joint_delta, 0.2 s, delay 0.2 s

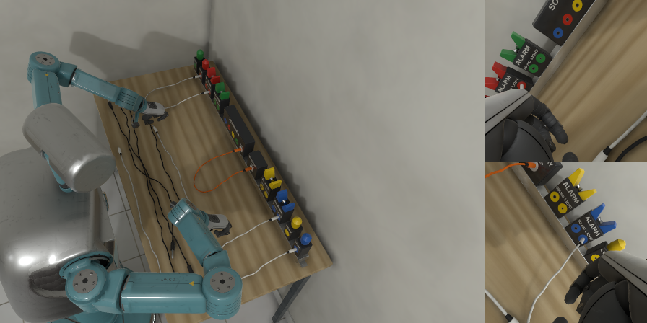R joints 107 31 -108 128 49 -90 95, 459 -125 98, 0 -21 -98, 100 4 0, 10, tips 18 29 107, 18 65 108, 6 44 74. L joints 63 94 -75 124 40 -52 53, 430 463 56, -2 21 -98, -100 -9 0, 6, tips 18 -32 105, 18 -62 107, 6 -43 74. Torso joints 248. Base. Camera 177 -626 1295, 33 50 -80, 90 -41 11

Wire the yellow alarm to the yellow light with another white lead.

R405474427442376540546499t500500500i500500500m500500499 L467470469474425525559497t500501501i500500501m500500501 B500500500
